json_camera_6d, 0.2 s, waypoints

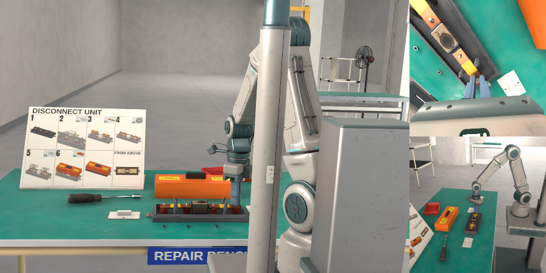R 93 192 1374, -4 98 18, 42 -15 89, 9. Base. Camera 1339, 4 -98 -18
{"arm": {"position": [0.093, 0.192, 1.374], "rotation": [-0.906, -0.111, 0.408, 0.421, -0.151, 0.895], "gripper": 0.009}, "base": [0.000, 0.000, 0.000]}

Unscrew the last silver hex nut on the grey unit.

{"arm": {"position": [0.093, 0.192, 1.374], "rotation": [-0.992, -0.059, 0.111, 0.120, -0.177, 0.977], "gripper": 0.000}, "base": [0.000, 0.000, 0.000]}
